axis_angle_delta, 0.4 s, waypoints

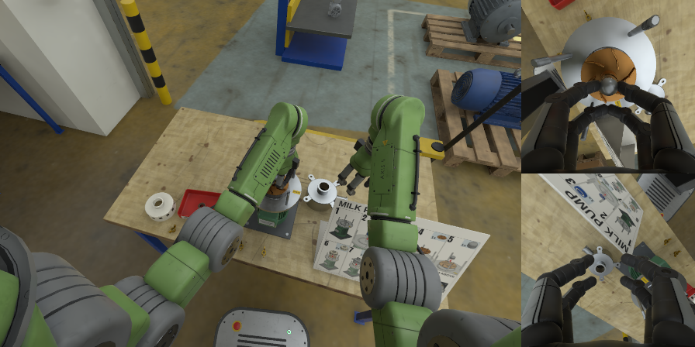R 498 -229 1065, 0 0 -100, -56 83 0, 36, tips 18 -26 147, 18 26 147, -18 26 147, -18 -26 146. L 528 -15 1003, 0 0 -100, 87 -49 0, 19, tips 18 18 146, 18 -17 146, -18 -6 142, -18 6 142. Base. Head 6 56. Camera 105 6 1658, 56 5 -83, 10 -100 0

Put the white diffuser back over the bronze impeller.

right position: 0.0 0.0 0.0; gripper: 3.6; thumb: 0.0 0.0 0.0; index: 0.0 0.0 0.0; middle: 0.0 0.0 0.0; ring: 0.0 0.1 0.0
left position: -0.9 1.4 0.0; rotation: 0.00 0.01 -1.00 55.5; gripper: 0.4; thumb: 0.0 -1.7 -0.7; index: 0.0 2.5 -1.1; middle: 0.0 1.1 -0.6; ring: 0.0 -1.1 -0.6
base: 0.0 0.0 0.0
